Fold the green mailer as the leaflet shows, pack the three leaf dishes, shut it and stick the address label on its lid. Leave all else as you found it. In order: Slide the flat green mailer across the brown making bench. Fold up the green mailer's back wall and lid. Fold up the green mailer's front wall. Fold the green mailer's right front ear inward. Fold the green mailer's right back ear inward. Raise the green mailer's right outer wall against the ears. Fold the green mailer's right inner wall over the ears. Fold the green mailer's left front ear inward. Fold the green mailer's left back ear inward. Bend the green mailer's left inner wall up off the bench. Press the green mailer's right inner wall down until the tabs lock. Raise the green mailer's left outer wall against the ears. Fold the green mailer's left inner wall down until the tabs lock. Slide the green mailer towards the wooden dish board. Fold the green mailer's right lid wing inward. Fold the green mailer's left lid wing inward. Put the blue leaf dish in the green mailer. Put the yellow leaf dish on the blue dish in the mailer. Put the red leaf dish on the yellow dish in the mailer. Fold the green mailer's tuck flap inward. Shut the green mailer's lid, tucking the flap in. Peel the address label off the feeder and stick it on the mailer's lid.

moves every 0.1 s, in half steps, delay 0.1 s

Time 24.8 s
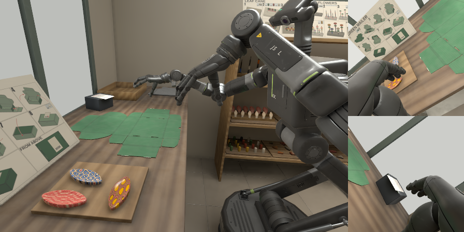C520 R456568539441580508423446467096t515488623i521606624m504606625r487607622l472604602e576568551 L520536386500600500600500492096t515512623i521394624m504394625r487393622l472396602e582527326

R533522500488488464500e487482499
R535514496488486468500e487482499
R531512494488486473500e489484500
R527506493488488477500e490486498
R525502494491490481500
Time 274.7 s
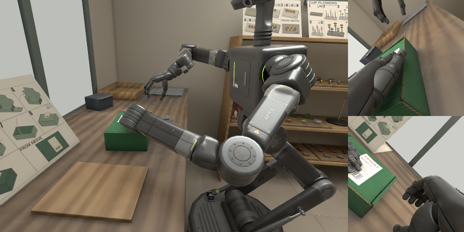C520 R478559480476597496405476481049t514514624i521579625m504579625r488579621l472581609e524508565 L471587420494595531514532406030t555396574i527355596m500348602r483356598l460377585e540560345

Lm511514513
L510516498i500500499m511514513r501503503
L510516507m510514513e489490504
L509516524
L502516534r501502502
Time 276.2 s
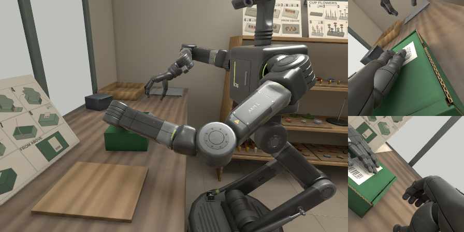C520 R479559480476597496405476481049t514514624i521579625m504579625r488579621l472581609e524508565 L457587426496595531511532406032t555396574i527354592m512346600r484354596l460377585e528557357

L474514475i500504506m489514514
L487514466i500502504m492515515
L495516458i500501502m491516515r498504504
L499516453r499504505
L502516452i500502502m494516515
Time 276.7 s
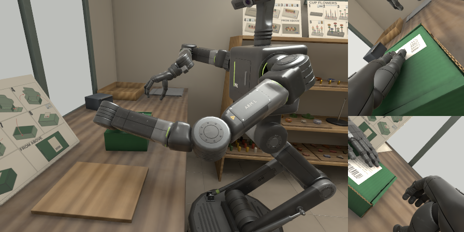C520 R478559480476597495405476481049t514514624i521579625m504579625r488579621l472581609e524508565 L452587422495595531511531406031t555396574i527355595m504345600r481355596l460377585e525554360

L502516452i500501502m496516515
L504518453i500502502m498517515
L503518460m499517516r500504505
hold
L503518484i499502503m500517516r501505505
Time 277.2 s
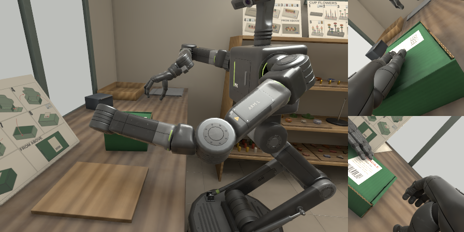C520 R478559480476597495405476481049t514514624i521579625m504579625r488579621l472581609e524508565 L452587414495595531511531406031t555396574i527356595m500346600r481354597l460377585e527554356

Lr501503504
Li499503503m501518517r501504504
L502510486i499503503m502518517r501504505
L504478482m502519517r501506505e496478485
L506446472m503518517r501504504
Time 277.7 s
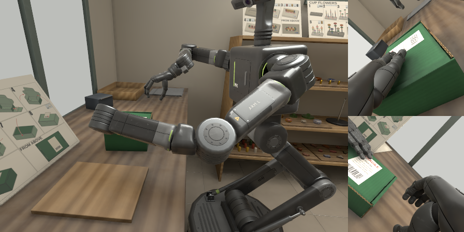C520 R478559480476597495405476481049t514514624i521579625m504579625r488579621l472581609e524508565 L452586414495595530512531406030t555396574i526357597m501346602r482355598l460377585e527554356

L520438447493492497500i501500500r500503503
L533448423496486498500i501499498m502512509r500497497
L544462403498480499500m501494495r500497496
L545470402500480500500i500499499m500487489r500497496
L544476399498482499500m500487489e567486429
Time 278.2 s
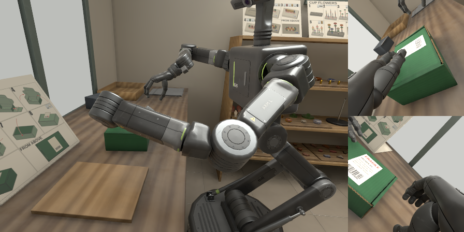C520 R478559480476597496405476481049t514514624i521579625m504579625r488579621l472581609e524508565 L457575398494596527521528406022t555396574i527357597m504360615r483357598l460377585e534550344

L542478403498482499500m500491491e564482437
L540478402500482500500m500494494e567480440
L543478401501482498500
L543478401500482500500m500498498
L541478409500482500500
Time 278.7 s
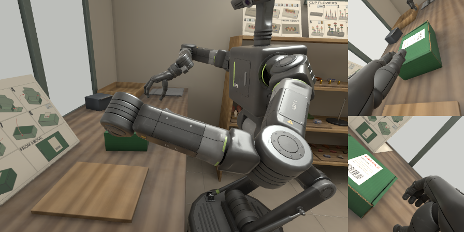C520 R478559480476597496405476481049t514514624i521579625m504579625r488579621l472581609e524508565 L467570374490596525535527411029t555396574i527357597m504347602r483356597l460377585e550546329

L527484440500488500500
hold
hold
hold
hold
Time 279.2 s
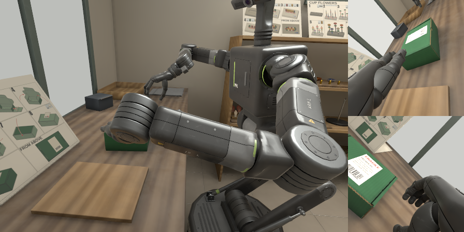C520 R478559480476597496405476481049t514514624i521579625m504579625r488579621l472581609e524508565 L471568364488596525541527413029t555396574i527357597m504346602r483356597l460377585e558543323

hold
hold
hold
L502498501
hold
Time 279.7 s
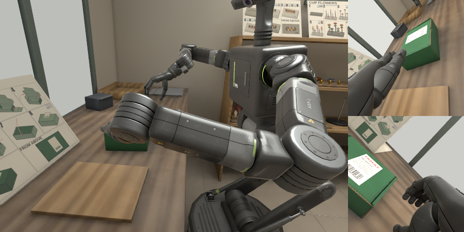C520 R478559480476597496405476481049t514514624i521579625m504579625r488579621l472581609e524508565 L471568364488596525541527413029t555396574i527357597m504346602r483356597l460377585e558543323

hold
hold
hold
hold
hold
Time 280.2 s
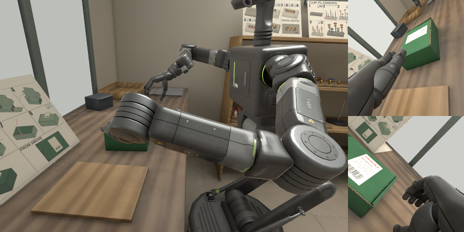C520 R478559480476597496405476481049t514514624i521579625m504579625r488579621l472581609e524508565 L471568364488596525541527413029t555396574i527357597m504346602r483356597l460377585e558543323

done
